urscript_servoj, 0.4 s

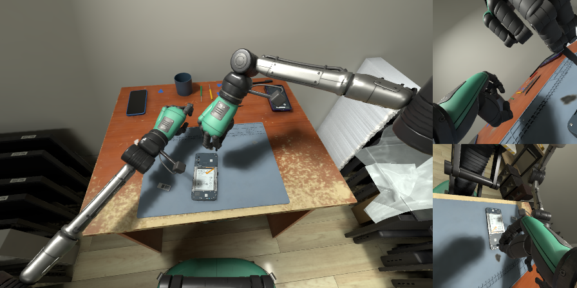R joints 90 26 -91 82 116 -77 -91, 462 -4 845, 10 3 -99, -77 64 -6, 0, tips 13 38 125, 21 48 122, 4 54 123, -9 33 67, -19 34 62. L joints 13 29 -27 104 -3 -8 23, 582 94 824, 73 -26 -63, -52 38 -76, 10, tips 17 -29 107, 18 -65 108, 6 -43 74, -10 -40 66, -21 -40 60. Torso joints 217. Base. Head 0 44. Camera 148 0 1258, 60 0 -80, 0 -100 0
servoj([1.5634, 0.4477, -1.5909, 1.4236, 2.0285, -1.3460, -1.5965]) # right
rq_move(255) # right
set_thumb([0.013, 0.038, 0.125]) # right
set_index([0.021, 0.048, 0.122]) # right
set_middle([0.004, 0.054, 0.123]) # right
set_ring([-0.009, 0.033, 0.067]) # right
set_little([-0.019, 0.034, 0.062]) # right
servoj([0.2299, 0.5059, -0.4640, 1.8220, -0.0595, -0.1375, 0.3991]) # left
rq_move(227) # left
set_thumb([0.017, -0.029, 0.107]) # left
set_index([0.018, -0.065, 0.108]) # left
set_middle([0.006, -0.043, 0.074]) # left
set_ring([-0.010, -0.040, 0.066]) # left
set_little([-0.021, -0.040, 0.060]) # left
set_torso([0.217])
set_base([0.000, 0.000, 0.0000])
set_head([0.0025, 0.7664])

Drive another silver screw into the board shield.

servoj([1.5606, 0.4583, -1.5890, 1.4362, 2.0224, -1.3263, -1.5653]) # right
rq_move(254) # right
set_thumb([0.011, 0.046, 0.122]) # right
set_index([0.020, 0.047, 0.122]) # right
set_middle([0.005, 0.049, 0.120]) # right
set_little([-0.018, 0.034, 0.063]) # right
rq_move(228) # left
set_thumb([0.017, -0.028, 0.107]) # left
set_ring([-0.010, -0.040, 0.065]) # left
set_base([0.000, 0.000, 0.0003])
set_head([0.0038, 0.7662])
